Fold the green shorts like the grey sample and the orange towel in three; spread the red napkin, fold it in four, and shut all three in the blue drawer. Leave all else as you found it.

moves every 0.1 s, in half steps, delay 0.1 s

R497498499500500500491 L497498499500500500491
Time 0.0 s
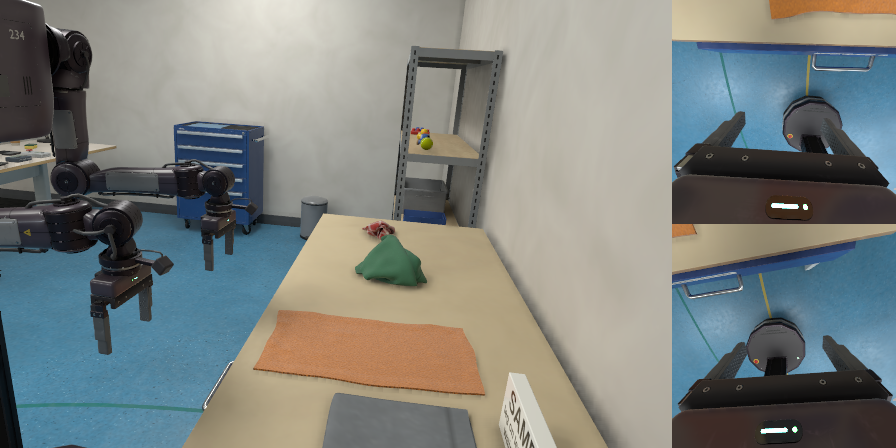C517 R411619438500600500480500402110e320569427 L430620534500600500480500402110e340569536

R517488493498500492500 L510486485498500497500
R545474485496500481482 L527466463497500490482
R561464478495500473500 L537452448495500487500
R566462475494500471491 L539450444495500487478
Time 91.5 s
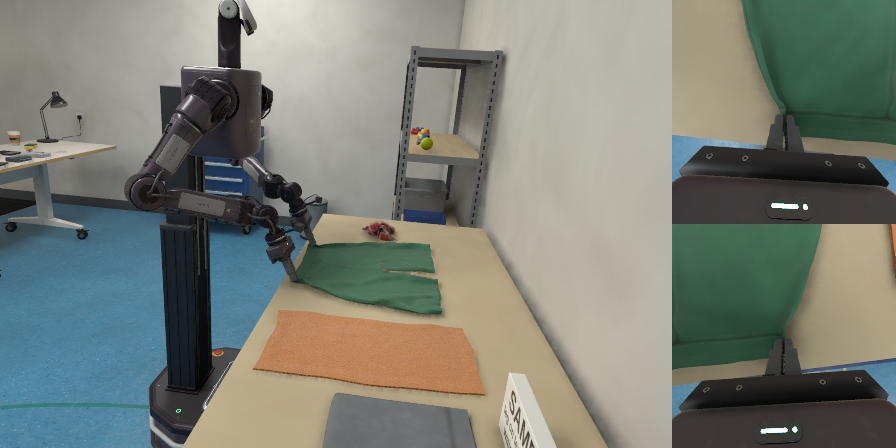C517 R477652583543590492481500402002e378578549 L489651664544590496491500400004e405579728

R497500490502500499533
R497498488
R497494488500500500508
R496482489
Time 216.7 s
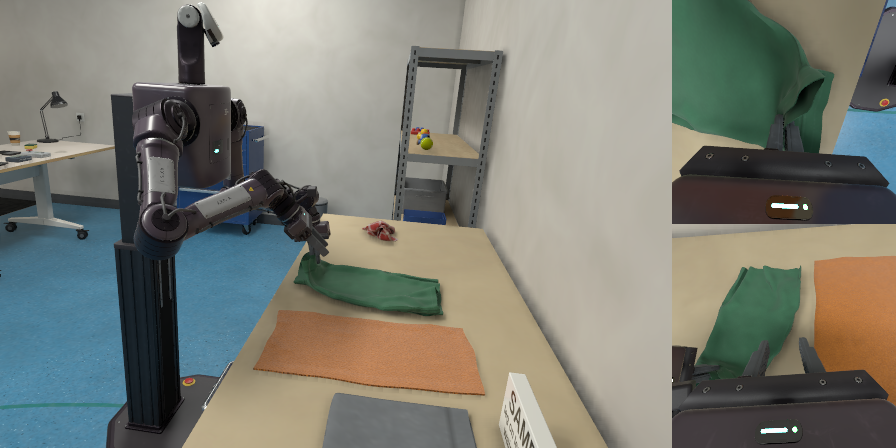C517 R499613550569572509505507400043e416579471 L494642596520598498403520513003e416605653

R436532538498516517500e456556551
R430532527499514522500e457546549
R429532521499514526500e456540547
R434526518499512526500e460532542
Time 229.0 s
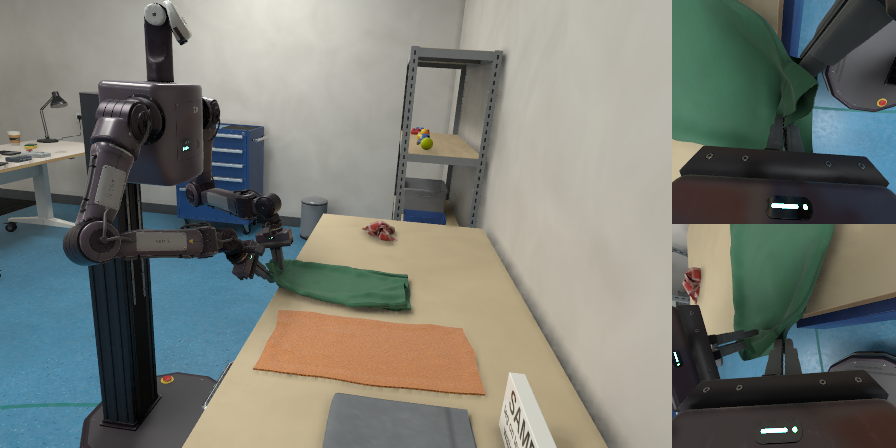C517 R456649582551569551489564424003e374592485 L464651600520598498403520514003e384604657

hold
hold
L497498502500500500510
L497498502500500500507
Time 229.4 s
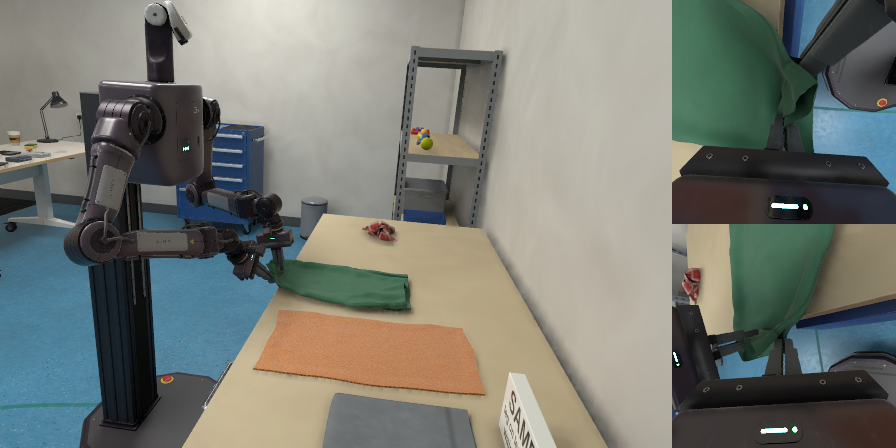C517 R457650582551569551489564424003e374592485 L464651600519598497403519514003e384604657

L497498499499500498517
hold
L497498502500500500517
L495498503
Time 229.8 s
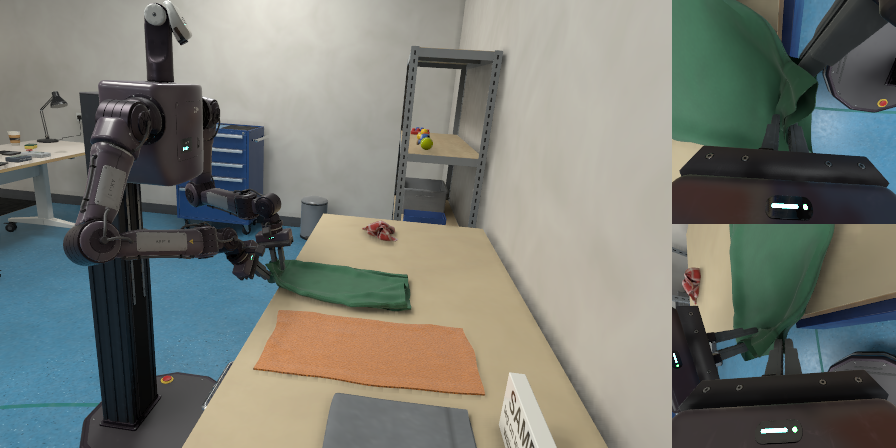C517 R456650582551569551489564424003e374592485 L464651600520598497403520514010e384604657

L493494504499500498526
L491480505499500491500
L489466509498500485507
L484458512498500480500
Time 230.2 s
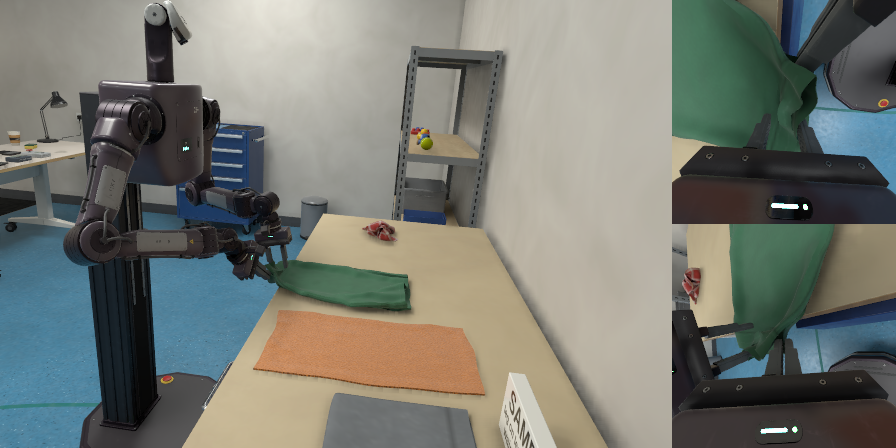C517 R456650582551569551489564424003e374592485 L463649600522597497404523514037e384603660

L478460510497498479507
L476476507496500477500
L474492504495502473507
L473500497495500475500e603442576
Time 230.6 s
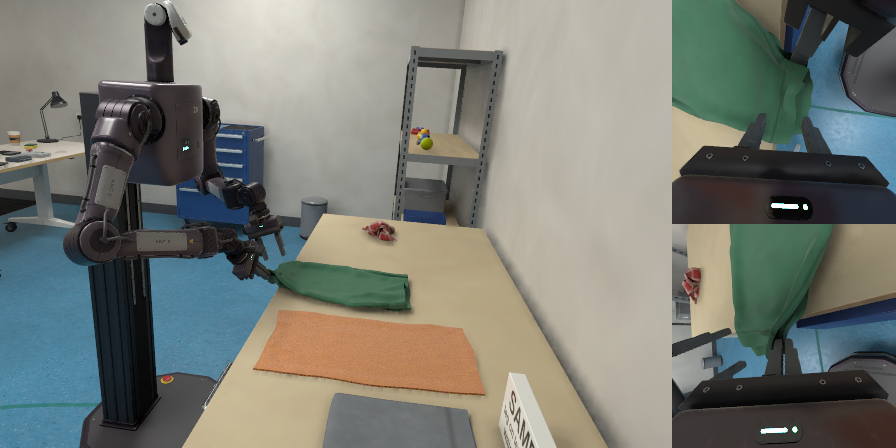C517 R456650582551569551489564424003e374592485 L459642602538592495408538513051e388596678

L474504504496500481500e605450540
L473504502498500485500e595468507
L471506506498500485507e583480484
L474506506498500485500e551498477
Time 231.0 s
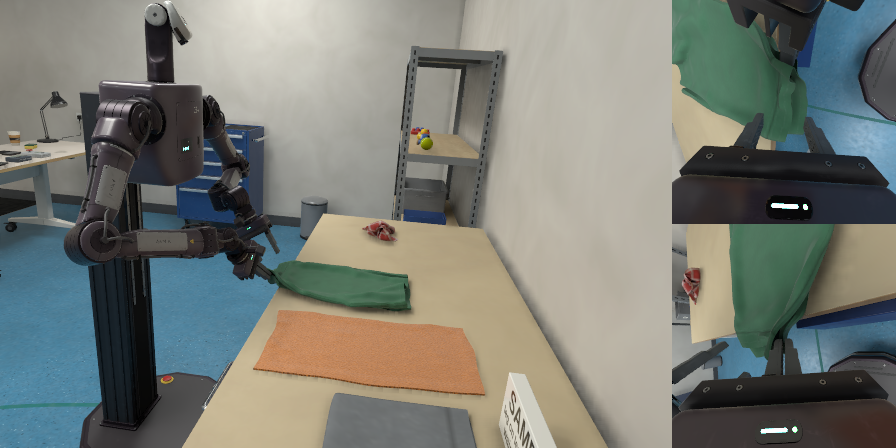C517 R457650582551569551489564424003e374592485 L454642603553585492416553511058e411585688

L479506508499500487500e515514475
L477506497497500488500e457532486
L478506499498500485507e395538499
L481508511499498479500e386526504
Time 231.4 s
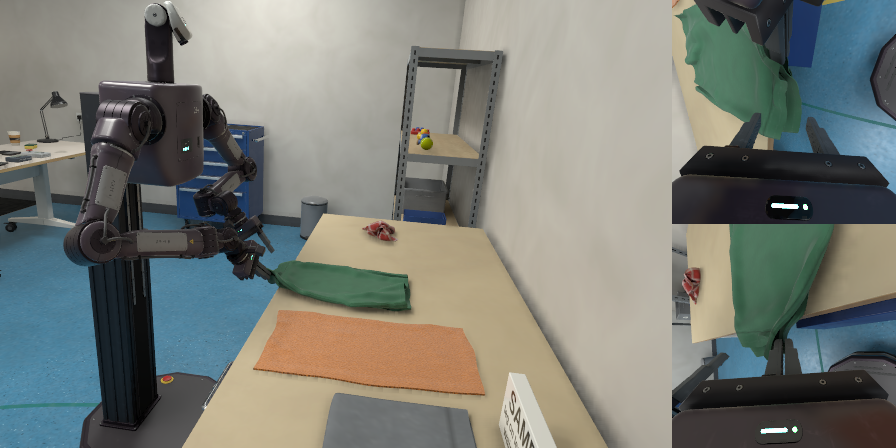C517 R457650582551569551489564424003e374592485 L449643604562578490423562510065e413588684

L484510512498498473503e420512503
L492512502497500472500e448506498
L500516500497500472504e459506494
L502520499495500473500e463508492
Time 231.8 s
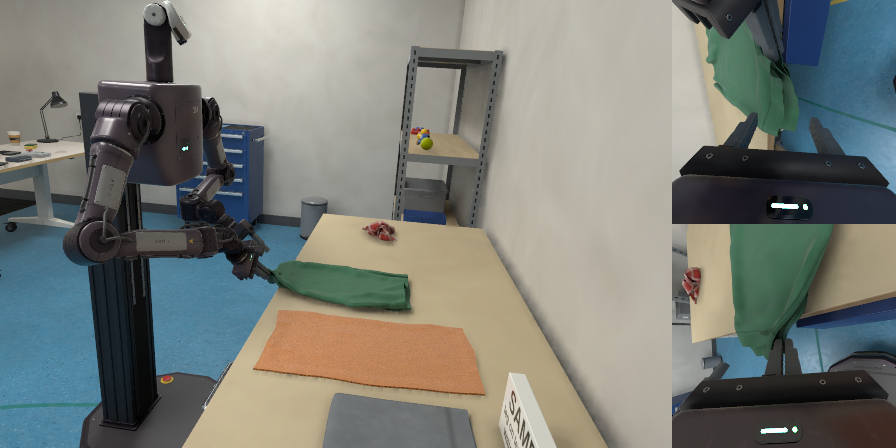C517 R456650582551569551489564424003e374592485 L446646605575565490435576509075e394592685

L501520497496500474504e464510486
L501522497496500474500e466512481
L501526497496500474500e466512478
L499520498498500480500e475510482
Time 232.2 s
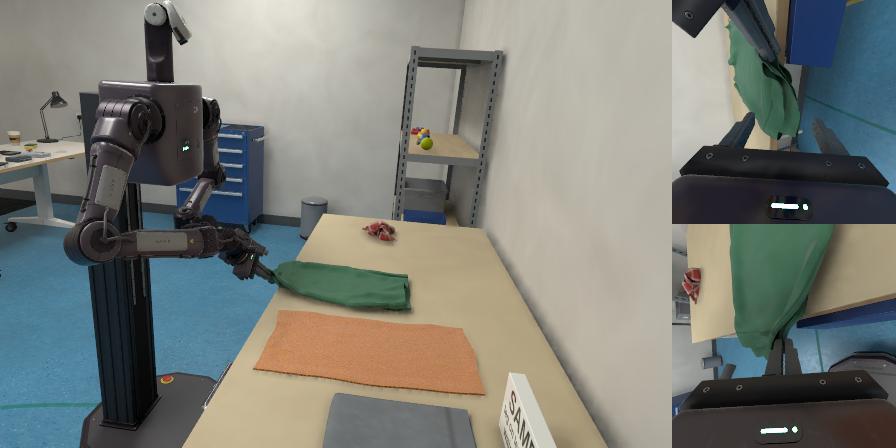C517 R456650582551569551489564424003e374592485 L447650605587548488452588506083e386594682

L499508498e490504492
Le497500499
hold
hold
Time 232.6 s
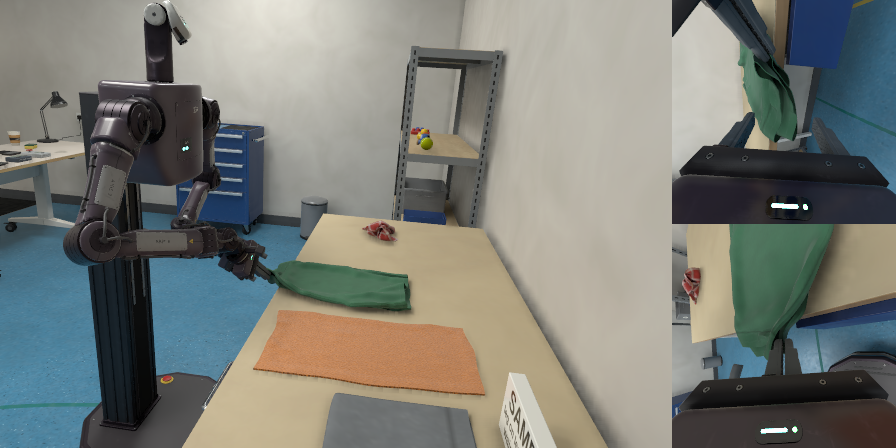C517 R456650582551569551489564424003e374592485 L447653605591540488460591505083e383595679

hold
L512500497e497500499
L527502495500502500497e494502497
L532504495e501502497
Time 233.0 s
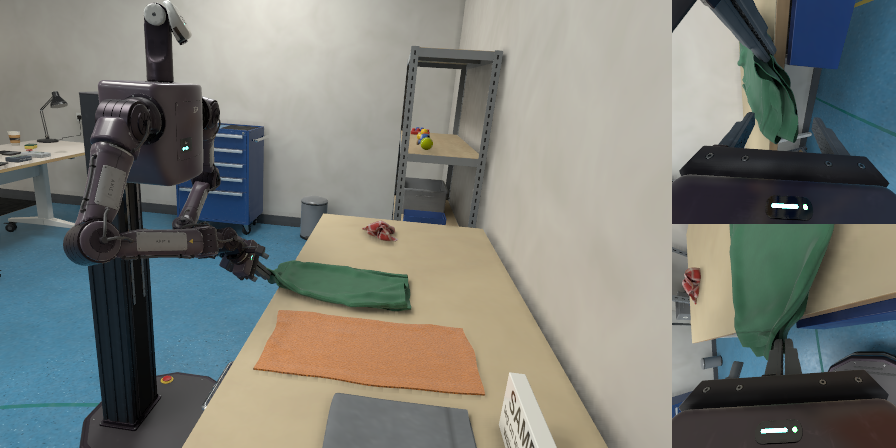C517 R456650582551569551489564424003e374592485 L450653604591541488460591505083e382595679

L531502493
L532502495
L532504495
L533502492
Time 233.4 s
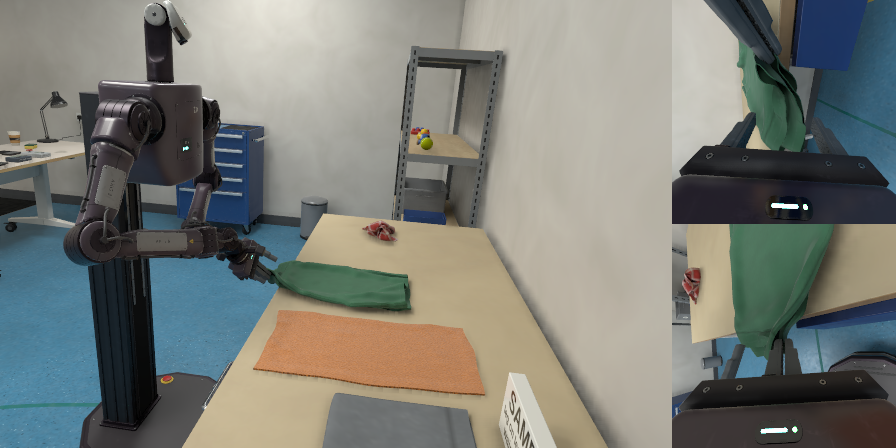C517 R456650582551569551489564424003e374592485 L457654603590541487460591506080e384596678

L529500494500500500484
L517500497
L504498500500500500482
L500496500
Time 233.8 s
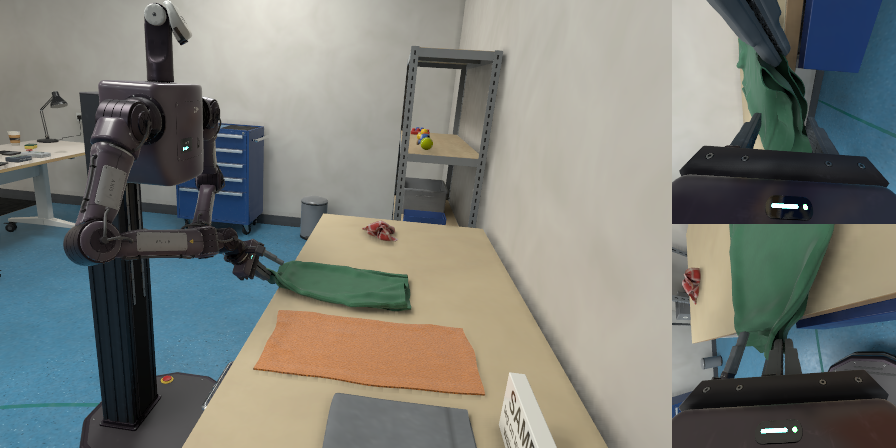C517 R457650582551569551489564424003e374592485 L462655602590541487460591506057e386597677

L498496501500500500482
L500496500
L500496500500500500482
hold
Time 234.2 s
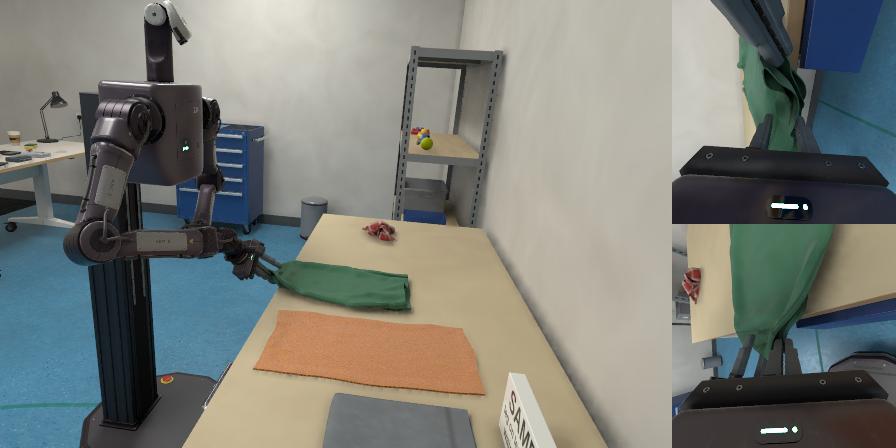C517 R456650582551569551489564424003e374592485 L463654602590541487459591506025e387597677

L498498501500500500482
L500496500
hold
hold
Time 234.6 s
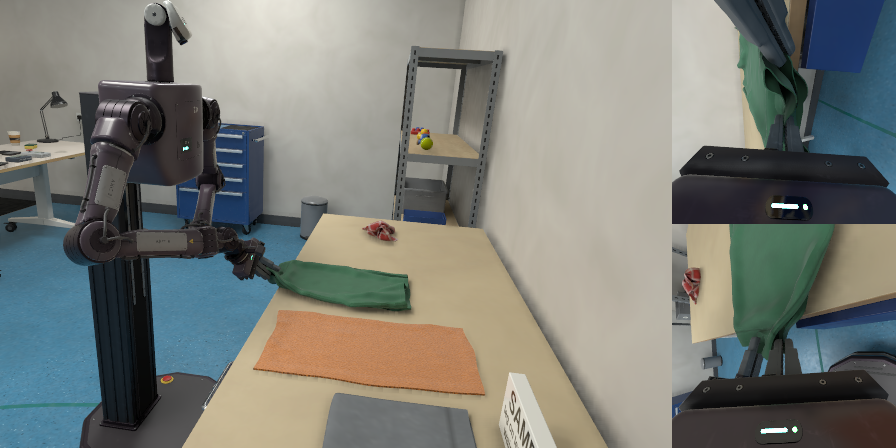C517 R456650582551569551489564424003e374592485 L463654602590541487459591506003e387597677

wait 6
L497498499
hold
hold
L499500498
hold
hold
R498500501500500500510
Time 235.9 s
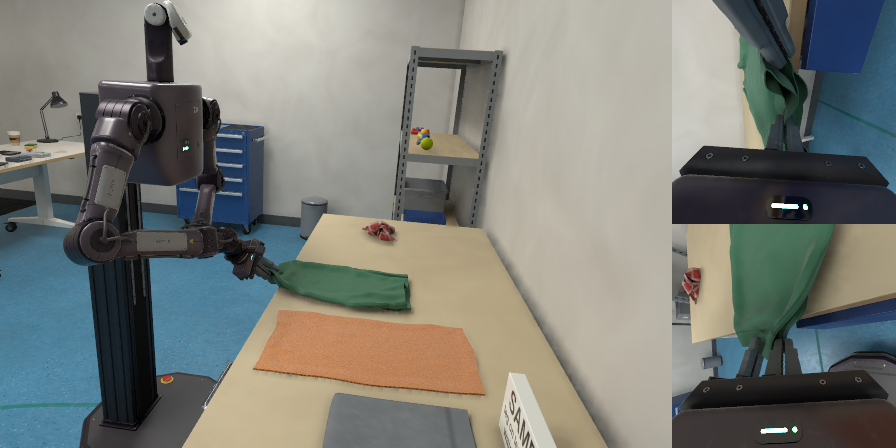C517 R456650582551569551489564424003e374592485 L463654601590541487459591506003e387597677

R498500501500500500507 L498498501
hold
hold
R497498499500500500509
hold
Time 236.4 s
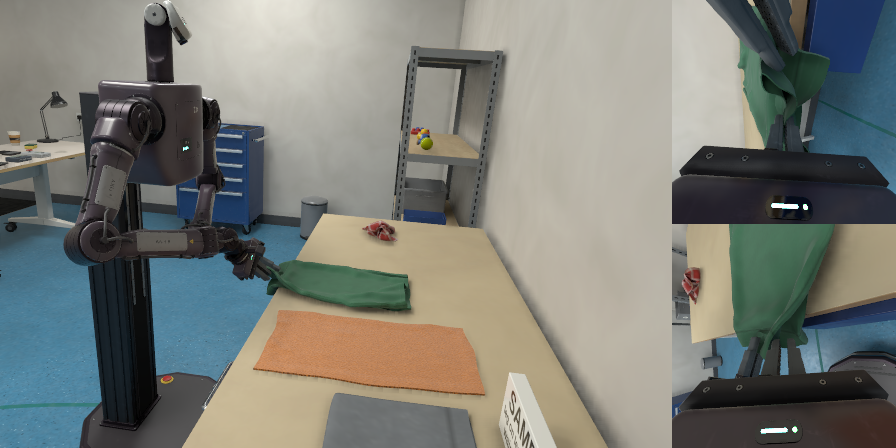C517 R456650582551569551489564424010e374592485 L463654602590541487459591506003e387597677

hold
hold
R498500501500500500509
hold
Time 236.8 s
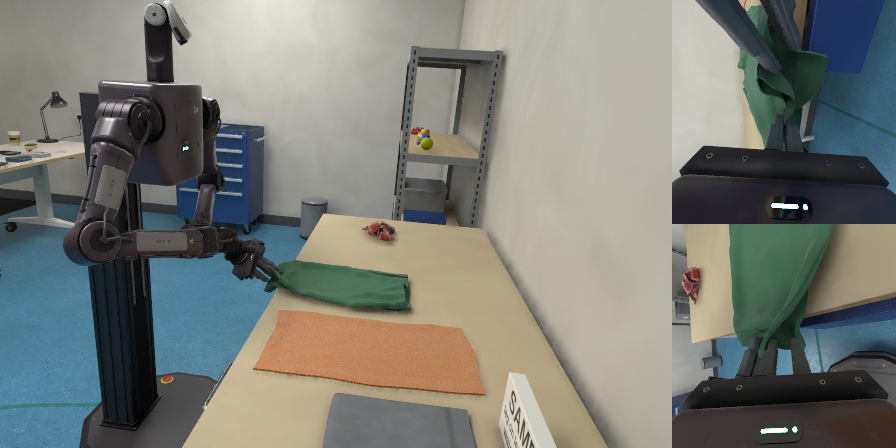C517 R456650582551569551489564424025e374592485 L463654602590541487459591506003e387597677

R496496498500500500503
R488484488
R478472478500500500503
R473464470
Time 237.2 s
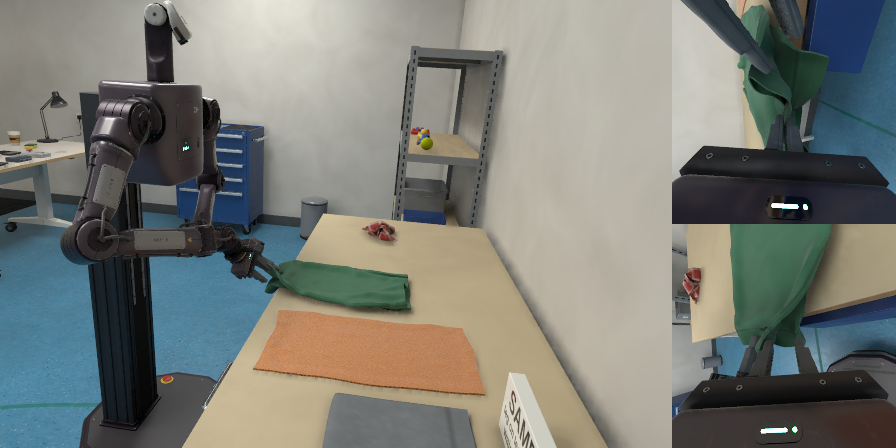C517 R455648580551569551489564424034e373591483 L463654602590541487459591506003e387597677

R477460460499500498500
R489464458490500499500 L502496499501500502500
R503472459482502501504 L504492500500500504500
R520476458479502501500 L509484499500500504500
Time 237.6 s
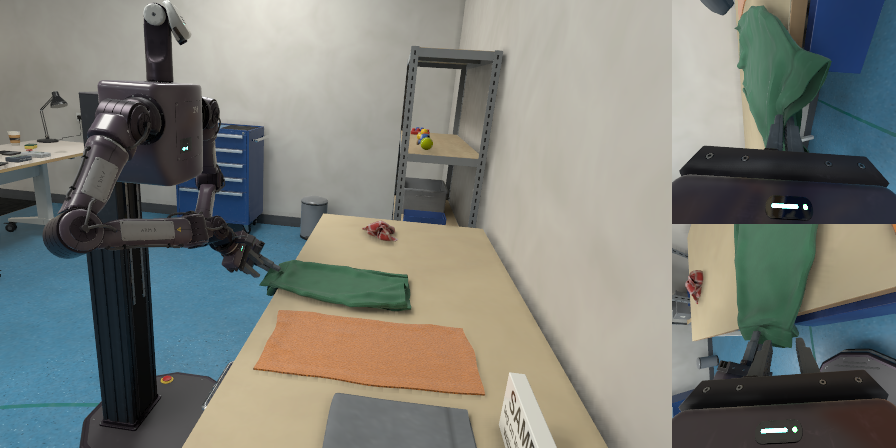C517 R451640571551572547489560421038e370584475 L463653601590542487458591506003e387597677

R529478455479500501500 L512480500500500504500
R534478452479500501500 L515476498500500504500
R537478453479502501505 L517472497500500504500
R539478452479502501500 L520468498500500504500
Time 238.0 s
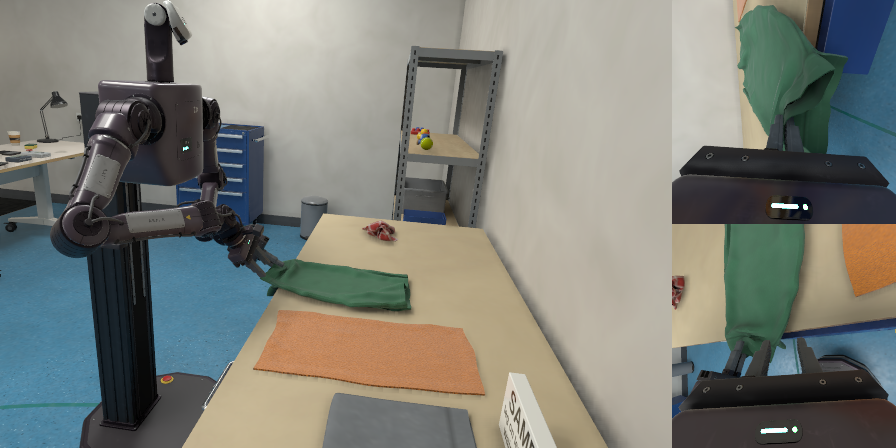C517 R458635561551578535488547413042e374582473 L466649601588546488455589507003e388596678

R537478453479500501500 L521466497500500504500
R532476451479500501500 L521466497501500506500
R525474453479500501500e538496501 L522468498501500506500
R516474456481496499500 L521470497501500509500
